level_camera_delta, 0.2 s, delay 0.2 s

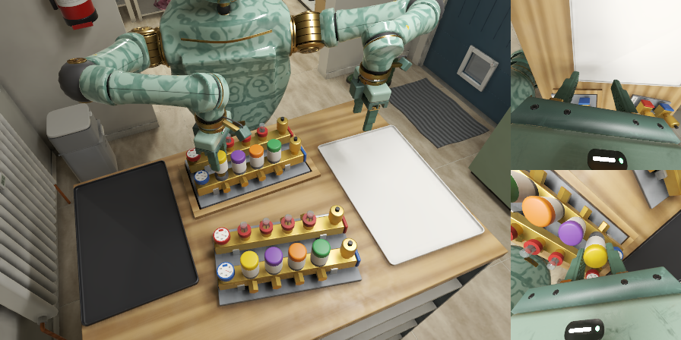R -118 645 562, 0 100 0, -32 0 -95, 37. L 251 611 663, 0 100 -1, 16 -1 -99, 60. Base. Camera 767, -3 78 63, 100 4 0

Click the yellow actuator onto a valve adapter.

R500505498500501500490 L500500500 B500500500
